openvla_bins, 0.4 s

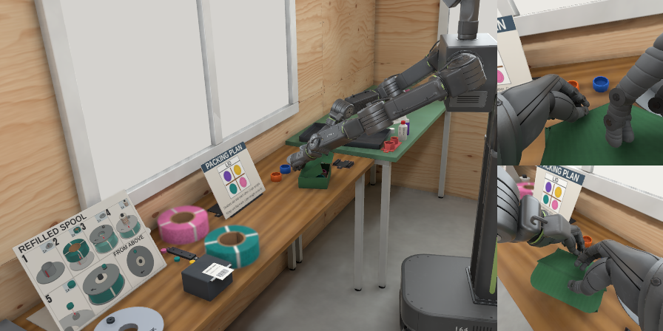R 296 -49 2025, 5 99 -11, -95 8 30, 27, tips 13 19 104, 20 59 106, 5 59 105, -8 34 55, -18 33 50. L 213 7 2052, 19 58 79, 97 3 -25, 0, tips 14 -35 104, 20 -43 105, 5 -43 105, -8 -34 56, -18 -33 51. Base. Camera 871, -7 -92 -38

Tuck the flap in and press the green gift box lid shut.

128 128 128 128 128 128 84 127 128 128 128 128 128 128 128 128 128 128 128 128 128 128 129 129 128 128 128 128 0 129 122 126 127 131 127 128 131 127 128 128 127 129 128 127 128 128 128
